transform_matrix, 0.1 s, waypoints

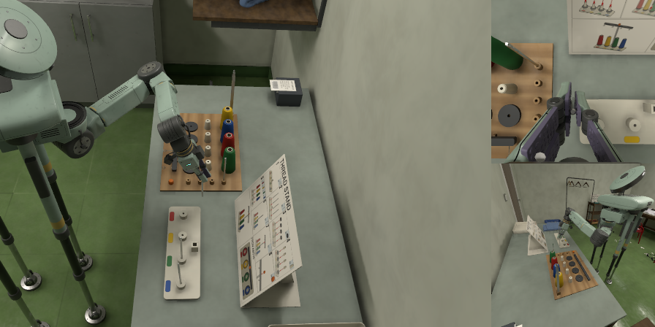R 606 -257 959, 38 -14 -91, -35 -94 0, 5. Base. Camera 230 -1210 2187, 33 58 -74, 91 -41 8
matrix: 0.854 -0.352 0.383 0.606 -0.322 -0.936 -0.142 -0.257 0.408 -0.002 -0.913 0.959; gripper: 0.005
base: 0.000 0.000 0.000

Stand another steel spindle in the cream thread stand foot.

matrix: 0.856 -0.352 0.378 0.524 -0.322 -0.936 -0.142 -0.343 0.404 -0.001 -0.915 0.957; gripper: 0.000
